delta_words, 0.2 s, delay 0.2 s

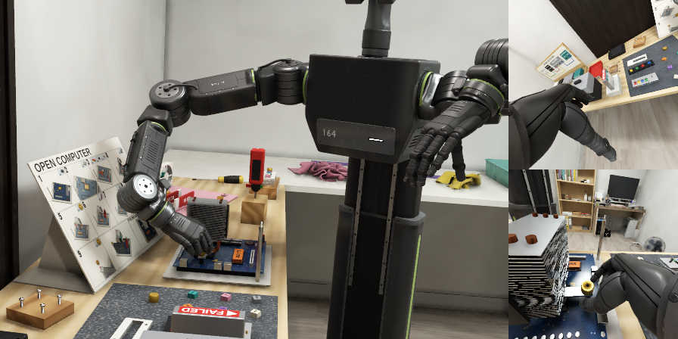R -97 452 1251, 27 83 50, 89 -1 -46, 20, tips 13 17 104, 13 62 105, 5 37 62, -9 34 55, -18 33 49. L 283 162 829, 0 100 0, 90 0 44, 81, tips 13 10 103, 18 -89 104, 3 -90 105, -11 -90 102, -24 -88 86. Base. Camera 513, 1 20 98, 100 -6 0

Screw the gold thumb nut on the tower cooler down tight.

R right 6 up 1 away 5 tipaway 1 ccw 7 close 1t500500500i500500500m500501500r500499501l500500501 B500500500
